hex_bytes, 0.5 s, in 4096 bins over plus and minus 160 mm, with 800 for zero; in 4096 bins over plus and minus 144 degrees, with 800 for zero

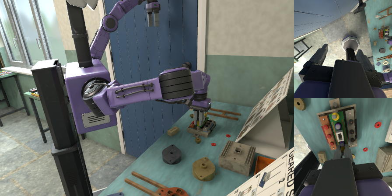R 211 480 832, 0 100 0, 82 0 -58, 13. L 39 40 1317, 0 100 0, 34 0 -94, 94. Base. Camera 543, -3 37 93, 100 8 0

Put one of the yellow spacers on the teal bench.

8018036BF800800800FFF800800800800800800000800800800
